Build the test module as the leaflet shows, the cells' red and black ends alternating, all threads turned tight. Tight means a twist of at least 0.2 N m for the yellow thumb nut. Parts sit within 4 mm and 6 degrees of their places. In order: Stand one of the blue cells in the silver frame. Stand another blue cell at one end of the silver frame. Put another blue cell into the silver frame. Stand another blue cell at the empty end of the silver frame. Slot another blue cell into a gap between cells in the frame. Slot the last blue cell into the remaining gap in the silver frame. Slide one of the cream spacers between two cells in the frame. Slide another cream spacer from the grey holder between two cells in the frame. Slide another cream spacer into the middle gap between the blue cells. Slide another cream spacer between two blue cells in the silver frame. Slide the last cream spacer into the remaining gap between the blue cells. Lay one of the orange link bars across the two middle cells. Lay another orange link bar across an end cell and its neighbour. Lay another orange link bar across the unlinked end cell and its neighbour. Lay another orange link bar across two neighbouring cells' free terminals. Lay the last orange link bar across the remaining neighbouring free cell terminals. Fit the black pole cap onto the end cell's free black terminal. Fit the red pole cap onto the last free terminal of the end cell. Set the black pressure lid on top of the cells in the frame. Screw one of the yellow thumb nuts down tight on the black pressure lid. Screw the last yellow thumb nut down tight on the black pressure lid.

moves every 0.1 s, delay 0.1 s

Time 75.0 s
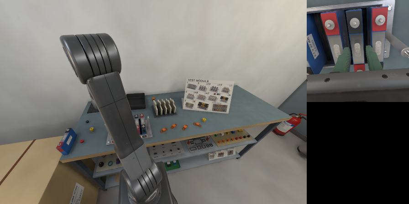C539 R439641370500600500402500480032e467517311 E489538

R489463496
R475472493500500500540
R459483490500501500540
R447493487500501500540
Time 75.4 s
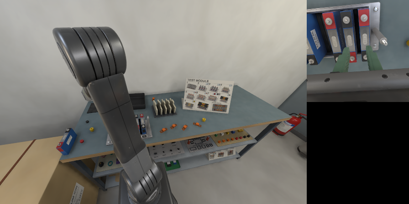C539 R428629367500600500402500480032e469515305 E489538

R442500485500500500540
R442504485499500500540
R443508485499500500539
R443510485
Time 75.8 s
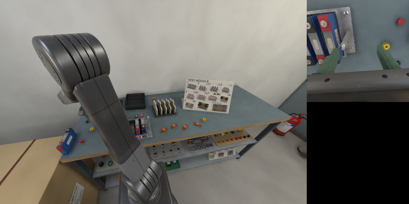C539 R403630361501600500402501481096e456519306 E489538

R443511485500500501500
R443512486
R444513486
R445514486
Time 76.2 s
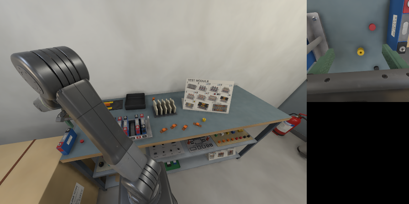C539 R378635354501600500402501481096e440526307 E489538

R447514486
R453512487
R465509491
R479506494
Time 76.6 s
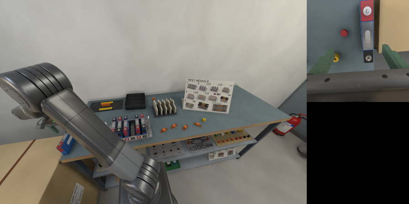C539 R358641349501600500402501481096e426535307 E489538

R491502497
hold
hold
hold
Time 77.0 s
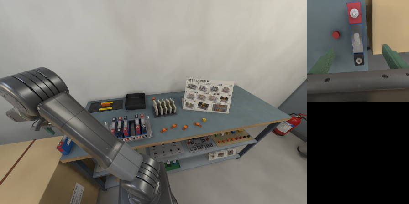C539 R355642348500600500402500481096e424537307 E489538

hold
R502505495
R503512490
R503520490
R503526495
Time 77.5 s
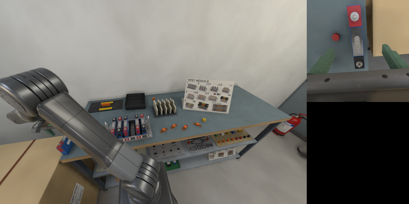C539 R355645346500600500402500480096e423537306 E489538

R501525498
R501518499
R501509499
hold
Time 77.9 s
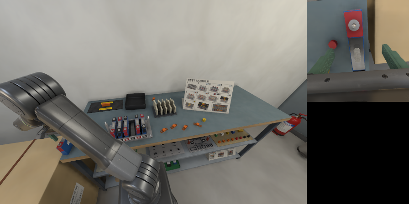C539 R356655345500600500402500481096e419541307 E489538

hold
hold
R501499500500500500460
R501499500500500500460
R501499500500500500460
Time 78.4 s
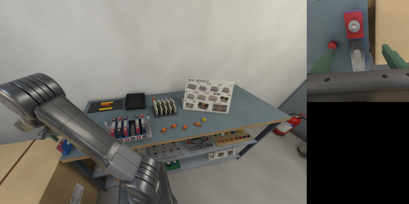C539 R356655345500600500402500481086e419541307 E489538

R501499500500500500460
R501499499500500501460
R501499499500500501460
R501499500500500500460
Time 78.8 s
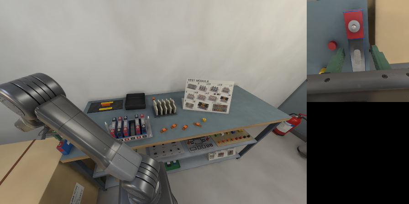C539 R356655345500600500402500481031e420540307 E489538

R501499500500500500481
hold
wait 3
R501487500
R502473500500501500500
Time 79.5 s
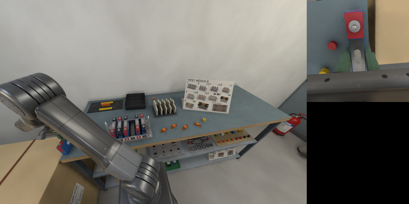C539 R356654345500600500402500481026e420540307 E489538

R507455501501505500500
R515443503501511500500
R527442506500521501500
R537450509500531501500
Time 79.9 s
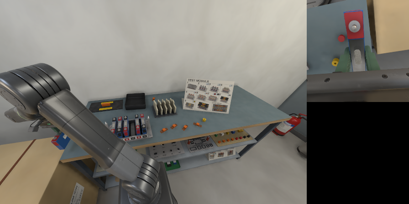C539 R362633346500600500400500498026e433530305 E489538

R542461511500536500500
R544468511500537499500
R545475511500537500500
R545479512500538500500
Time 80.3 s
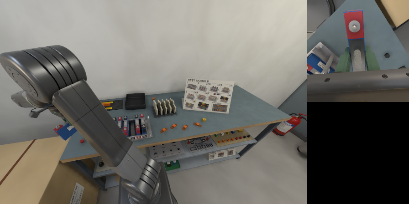C539 R380620352500600500414500551026e449521303 E489538

R546482512500538500500
R545484511500538500500
R545487511500538500500
R545489511500538500500
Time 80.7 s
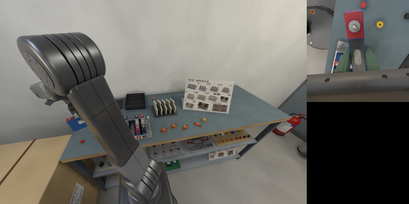C539 R399614357500600500456500590026e462516301 E489538

R545491511500538500500
R545492511500538500500
R545494512500537500500
R545496512500537500500
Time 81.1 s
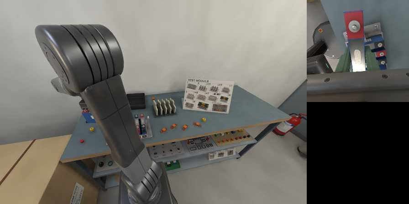C539 R418612362500600500512500599026e472513298 E489538

R545498511499538500500
R545499511499538500500
R545501512500538500500
R545503512500538499500
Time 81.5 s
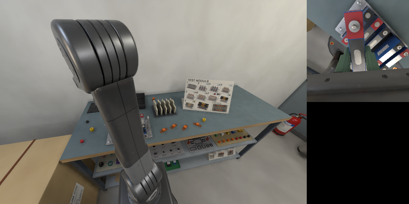C539 R437612368499600500565501576026e479512296 E489538

R545507512500537499500
R543511511500536500500
R538519509500532500500
R530527508500525500500
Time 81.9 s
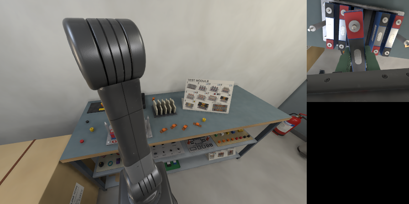C539 R455619373500600500595500532027e481512298 E489538

R516536505500514500500
R505540501
R500537499500500499500
R500529499
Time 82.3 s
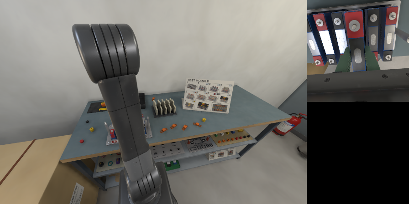C539 R459636374500600500598500520026e477514308 E489538

R500515499
hold
hold
hold
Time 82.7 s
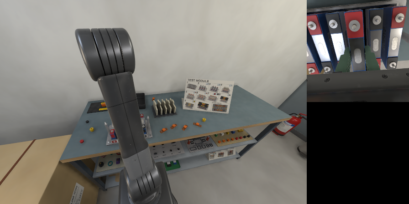C539 R459640374500600500598500520026e475515311 E489538

R500501499
R500505499
R500506499500499500500
R500506498
